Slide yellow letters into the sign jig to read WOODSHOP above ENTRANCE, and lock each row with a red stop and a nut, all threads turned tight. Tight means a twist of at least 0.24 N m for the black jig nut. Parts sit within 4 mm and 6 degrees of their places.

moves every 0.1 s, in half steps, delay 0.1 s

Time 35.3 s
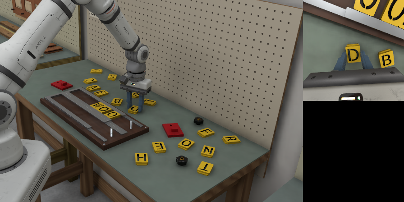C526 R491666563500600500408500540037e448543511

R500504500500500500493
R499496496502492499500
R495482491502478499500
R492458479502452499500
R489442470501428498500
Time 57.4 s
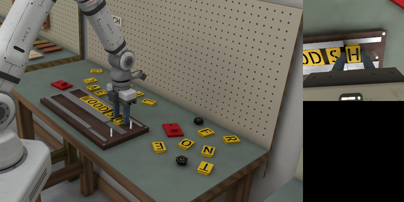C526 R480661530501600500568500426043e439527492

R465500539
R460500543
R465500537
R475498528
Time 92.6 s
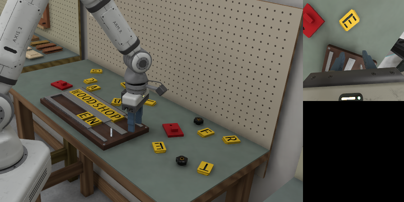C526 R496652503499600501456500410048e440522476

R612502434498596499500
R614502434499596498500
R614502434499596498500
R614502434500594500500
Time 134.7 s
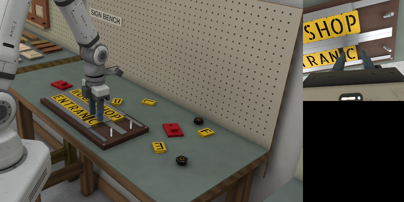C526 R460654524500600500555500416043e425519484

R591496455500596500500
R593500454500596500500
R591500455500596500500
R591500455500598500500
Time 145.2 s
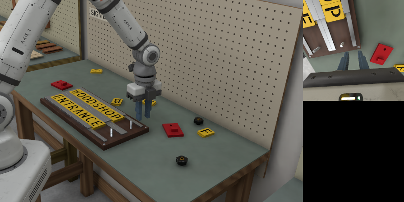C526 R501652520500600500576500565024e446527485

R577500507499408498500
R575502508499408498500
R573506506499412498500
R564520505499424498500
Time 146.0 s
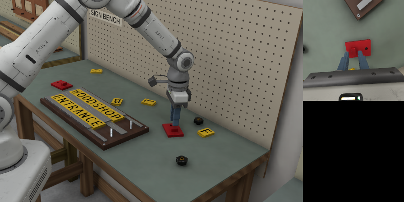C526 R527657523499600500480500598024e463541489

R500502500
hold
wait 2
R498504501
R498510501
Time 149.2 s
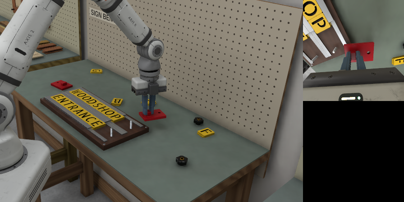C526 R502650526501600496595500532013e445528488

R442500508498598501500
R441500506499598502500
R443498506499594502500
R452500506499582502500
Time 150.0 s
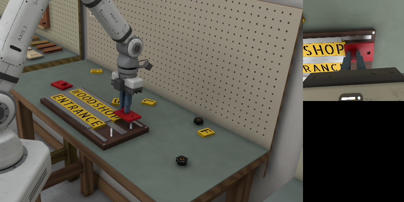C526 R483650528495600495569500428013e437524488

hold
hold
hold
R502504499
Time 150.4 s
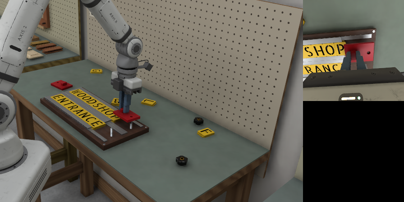C526 R483650528495600495568500426013e437524488

R502508499
R502512499
R500514500
R499520498
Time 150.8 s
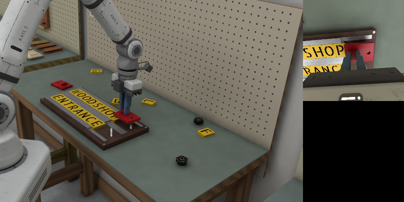C526 R483651528495600495568500426013e438525489

R499528498
R502526499
R500522500
R502516499
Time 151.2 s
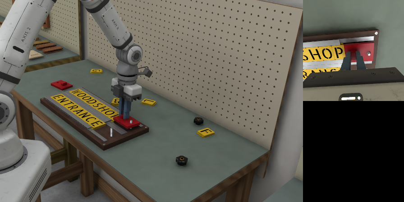C526 R483656528494600495568500426013e440527491

R502508499
R502504499
R502502501501500498500
R502504501503500495500
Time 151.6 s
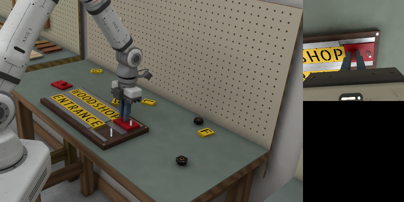C526 R483658528495600495568500426013e441528492

R502504499506498492500
R500504500508498491500
R499504498507500494500
R500502500503500497500
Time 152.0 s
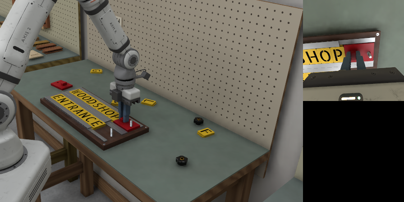C526 R483659528499600499568500427013e440527491

hold
hold
R500500500
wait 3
R500500500500500500510
R500500500500500500509
hold
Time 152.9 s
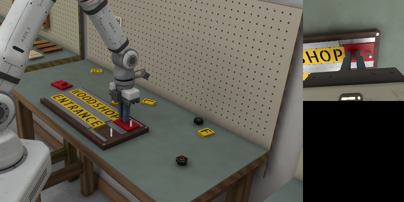C526 R483659528500600500568500427013e440527491

hold
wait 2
R500496500
R500488500
R501478498
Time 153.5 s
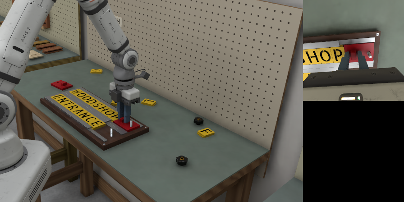C526 R483659528500600500568500427022e440527491

R505466494502496499500
R516464483502486499500
R538476460500468500500
R562492434498450501522
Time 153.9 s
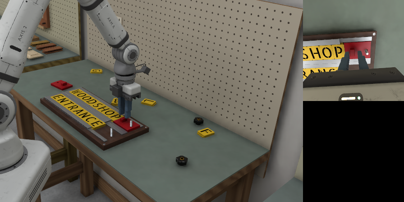C526 R484653527500600501571500429022e437524487

R579500419498436499500
R585500411499430498500
R586500409499428498500
R588500408498426499500
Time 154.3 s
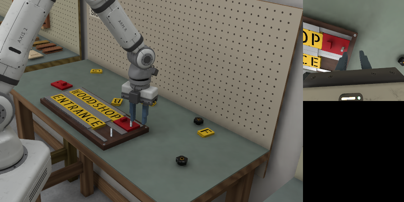C526 R498652512500600501593500463036e443525480

R588500408498426499500
R588502408498426499500
R588506408499426498500
R581514414499430498500
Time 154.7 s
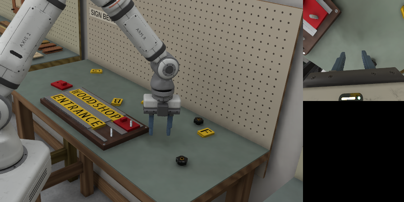C526 R515652494499600501599500513044e453528473

R569528428498442499500
R550536448498458499500
R528530473498476499500
R510518491
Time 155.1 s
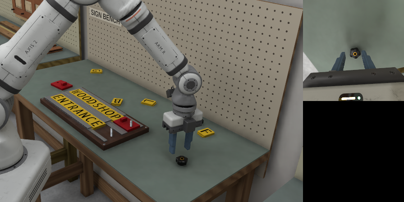C526 R529657479499600500586500551044e463535467

hold
R500502500500500500500
hold
hold
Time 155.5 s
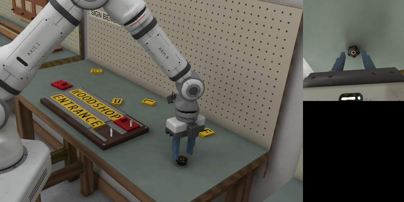C526 R531659478500600500584500555044e465536467

R500506500
R500512500
R500522500
R500526500500500500494
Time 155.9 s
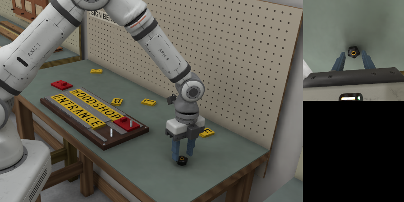C526 R531661478500600500584500555044e465537467

R498524501
R500516500
R500508500
hold
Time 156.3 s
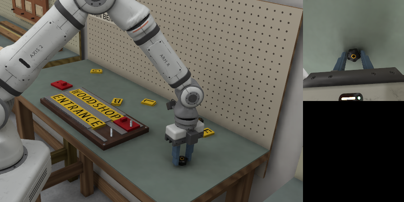C526 R531665478500600500584500555038e468539467

hold
R500498500500500500489
hold
hold
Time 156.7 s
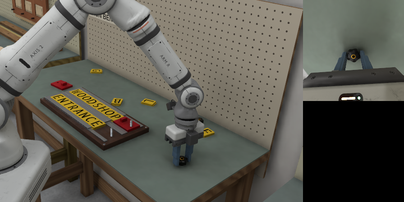C526 R531665478500600500584500555035e468539467

hold
R500500500500500500491
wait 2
R492490509500494500500
R481478520500482500500
R456452544500460500500
R434436567500440500500
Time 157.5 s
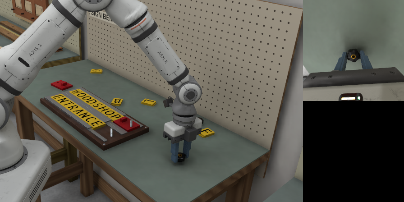C526 R528663480500600500579500561035e466537468

R420438583500428500500
R415456587500422500500
R415478589500420500500
R413492589501420502500
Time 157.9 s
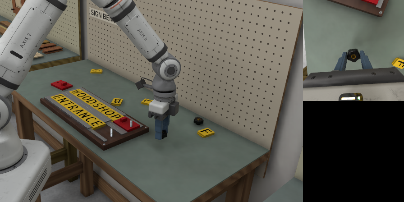C526 R513652497500600500540500592035e452528473

R413500589501420502500
R415502587501422502500
R426500575502432499500
R442500558502446499500
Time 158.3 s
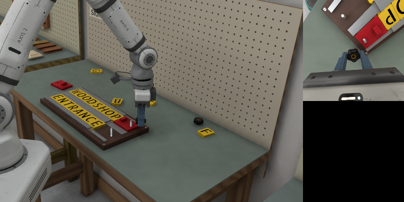C526 R495651514500600499486501599035e443525480

R468500534500468500500
R487500514501486502500
R497500503
R500500500
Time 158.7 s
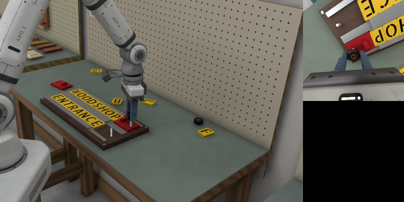C526 R490651520500600500466500594035e439524484

hold
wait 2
R502502499
R502504499
R502506499
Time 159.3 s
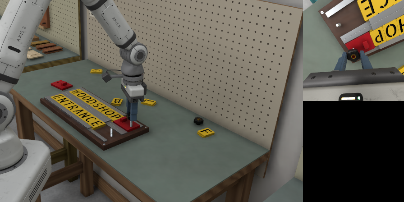C526 R490652520500600500466500594035e439524484

R500508500
R500510500
R500512500
R502514499
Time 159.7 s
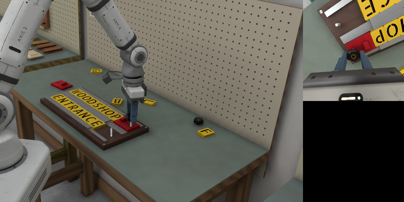C526 R490653520500600500466500594035e440524484

R502512499
R502510499
R502508499
R502508499
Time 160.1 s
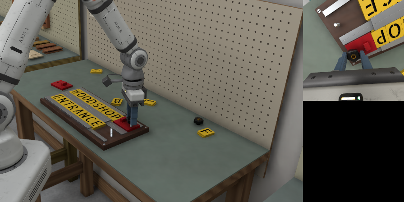C526 R490656520499600500466500594035e442526485

hold
hold
R502500499
hold
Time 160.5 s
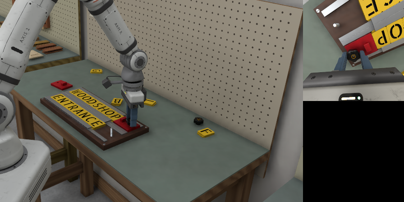C526 R490657520499600500466500594035e442526486

hold
R502500499500550500500
R502500499500598500500
R502500499500626500500
R502500499500628500500
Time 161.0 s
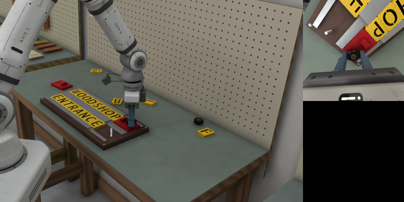C526 R490657520500600500508500600035e442526486

R502500499500630500500
R502500501502630499500
R502500501502630499500
R502500501502630501500
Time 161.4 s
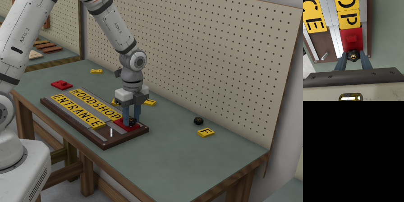C526 R490657520500600500582500557035e442526486

R502500501502630501500
R502500501502630499500
R502500501502630499500
R502500501502630499500
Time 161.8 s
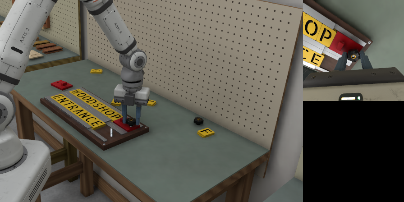C526 R489657520500600499596500472035e442526486

R504500501502630499500
R504500501504630499500
R504500501504630499500
R504500501502630499500
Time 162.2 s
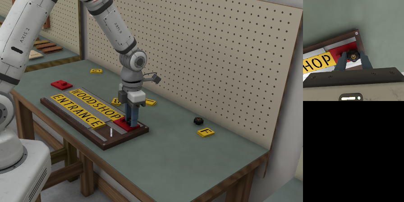C526 R489657520500600499539499408035e442526486

R504500501502630499500
R504500501504630499500
R504500501504630499500
R504500499502630499500
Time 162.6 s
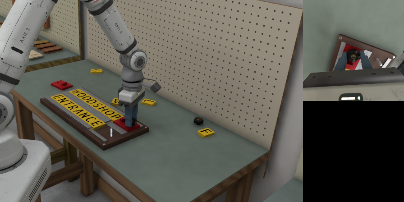C526 R489657520499600499453499412035e442526486

R504500499502630499500
R504500499501630498500
R504500499501630498500
R504500499501630498500
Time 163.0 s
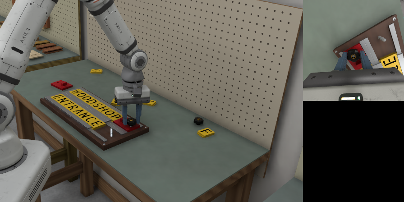C526 R489657520499600499402499481035e442526486

R504500499501630498500
R504500499501622498510
R502500499501582498507
R502500499
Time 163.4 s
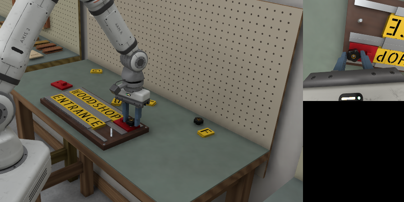C526 R490657520499600500421500561042e442526486

hold
R500500500500492500500
R500500500500452500500
R500500500500404500500
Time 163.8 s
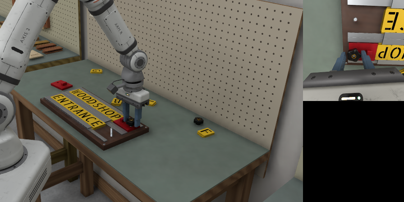C526 R490657520500600500422500563042e442526486

R500500500499376498500
R500500500499372498500
R500500500498372499500
R500498500498370501500
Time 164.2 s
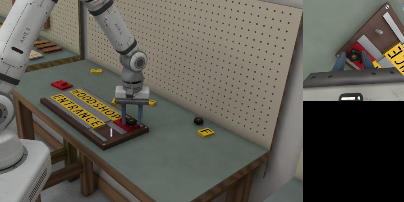C526 R490657520500600500401500485042e442526486

R500500500500370500500
R500500500500370500500
R500500500499370498500
R500498500499370498500
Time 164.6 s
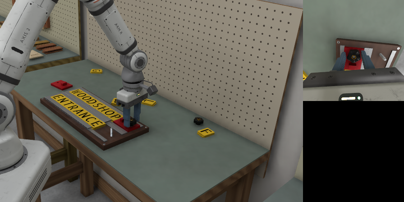C526 R490657520500600500450500413042e442526486

R500500500499372498500
R499500498498372501500
R500500500498370501500
R500500500498370499500
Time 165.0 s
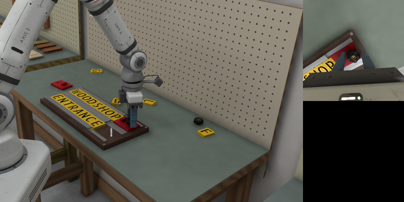C526 R490657520500600500536500407042e442526486

R500500500499370498500
R498500501499370498500
R500498500500372500500
R500500500498372501500
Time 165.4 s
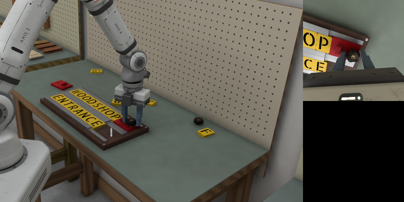C526 R490657520500600500596500470042e442526486

R500500500498370499500
R500500500499370498500
R500498500500370500500
R499500498500372500500
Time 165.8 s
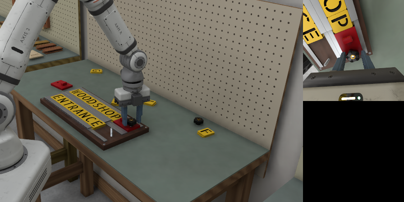C526 R490657520500600500583500556042e442526486

R500500500499370498500
R500500500499370498500
R500498500499370498500
R500500500500380500486
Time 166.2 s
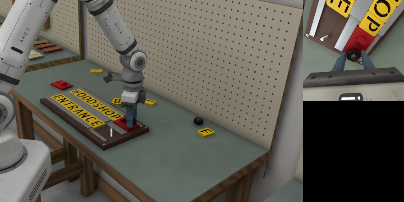C526 R490657520500600500508500600042e442526486

R500500500500420500500
hold
hold
hold
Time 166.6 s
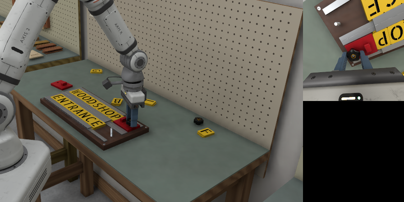C526 R490657520500600500463500593035e442526486

R500500500500500500492
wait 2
R500500500500550500500
R500500500500600500500
R500500500500628500500
R500500500501628502500
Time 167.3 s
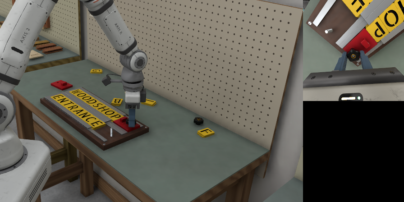C526 R490657520500600500505500600035e442526486

R500500500501628502500
R501500502502630501500
R501500502502630501500
R501500502502630501500
